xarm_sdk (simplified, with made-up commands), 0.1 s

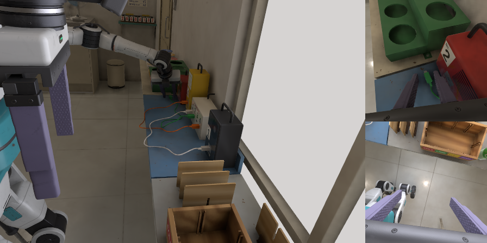R 301 -360 278, 0 0 -100, 0 -100 0, 128. L 653 475 20, 27 51 -81, 95 -29 14, 41. Base. Camera 378 -673 488, 26 85 -46, 96 -25 8
right.set_servo_cartesian([300.7, -360.0, 278.0, -179.9, 0.0, -0.1])
right.set_gripper_position(850)
left.set_servo_cartesian([652.9, 475.0, 20.3, 170.5, -34.4, 78.5])
left.set_gripper_position(271)
base.move(0.0, 0.0, 0.0)

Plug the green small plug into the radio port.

right.set_servo_cartesian([300.9, -359.8, 278.0, -180.0, 0.0, -0.1])
left.set_servo_cartesian([652.7, 475.0, 18.3, 170.4, -34.4, 78.5])
left.set_gripper_position(165)
base.move(0.1, 0.0, 0.0)
